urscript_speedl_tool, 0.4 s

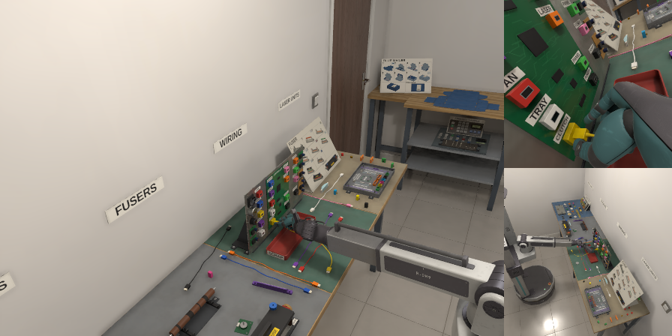R 57 1044 1420, -82 40 40, 49 14 86, 10, tips 15 27 122, 15 68 123, 6 36 85, -8 31 76, -18 31 67. Base. Camera 1964, -3 47 88, 100 6 0

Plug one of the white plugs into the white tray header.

speedl(in_tool([-0.019, -0.036, -0.093, 0.20, -0.09, -0.18]), a=5)
rq_move(223)
set_thumb([0.000, 0.000, 0.000])
set_index([0.000, 0.000, 0.000])
set_middle([0.000, 0.000, 0.000])
set_ring([-0.002, 0.001, 0.005])
set_little([0.000, 0.004, 0.010])
set_base([0.000, 0.000, 0.000])
